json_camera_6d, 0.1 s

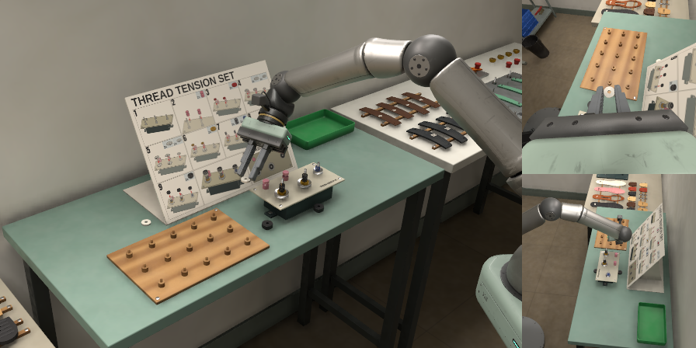R -30 -2 1410, -40 89 -21, -86 -29 41, 20. Base. Camera 1685, 4 -86 -50
{"arm": {"position": [-0.030, -0.002, 1.410], "rotation": [-0.306, -0.347, -0.887, -0.863, -0.291, 0.412], "gripper": 0.020}, "base": [0.000, 0.000, 0.000]}

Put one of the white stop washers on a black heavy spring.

{"arm": {"position": [0.014, -0.019, 1.429], "rotation": [-0.257, -0.331, -0.908, -0.904, -0.250, 0.347], "gripper": 0.016}, "base": [0.000, 0.000, 0.000]}
